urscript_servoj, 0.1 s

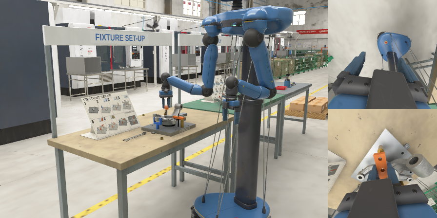R joints 36 -3 116 0 -114 69, 344 -407 998, 0 0 -100, -97 25 0, 28. L joints 4 -31 141 0 -110 -4, 235 226 1013, 0 0 -100, 0 -100 0, 94. Torso joints 828. Base. Camera 1337 1572 1432, -43 -88 -20, -90 44 -1
servoj([0.6252, -0.0463, 2.0311, -0.0024, -1.9879, 1.1959]) # right
rq_move(179) # right
servoj([0.0661, -0.5433, 2.4642, -0.0008, -1.9207, -0.0657]) # left
rq_move(0) # left
set_torso([0.828])
set_base([0.000, 0.000, 0.0000])

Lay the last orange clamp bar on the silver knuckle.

servoj([0.6257, -0.0490, 2.0285, -0.0025, -1.9820, 1.1961]) # right
rq_move(255) # right
servoj([0.0650, -0.5428, 2.4640, -0.0010, -1.9211, -0.0648]) # left
